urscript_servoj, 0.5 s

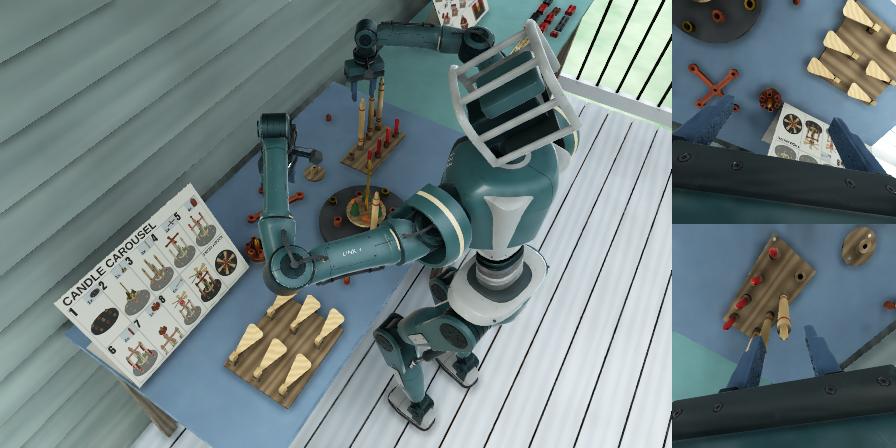R joints 104 19 -102 60 105 -90 66, 583 -128 229, 0 0 -100, 43 90 0, 46. L joints 117 74 -90 111 -73 111 -110, 369 359 313, 0 0 -100, -50 87 0, 110. Torso joints 407. Base. Camera -324 835 1249, 46 -43 -78, -68 -73 0
servoj([1.8180, 0.3230, -1.7863, 1.0544, 1.8403, -1.5676, 1.1497]) # right
rq_move(149) # right
servoj([2.0394, 1.2918, -1.5782, 1.9333, -1.2825, 1.9389, -1.9231]) # left
rq_move(0) # left
set_torso([0.407])
set_base([0.000, 0.000, 0.0000])

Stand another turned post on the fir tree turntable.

servoj([1.7413, 0.3342, -1.7965, 1.0851, 1.7925, -1.4961, 1.1693]) # right
rq_move(182) # right
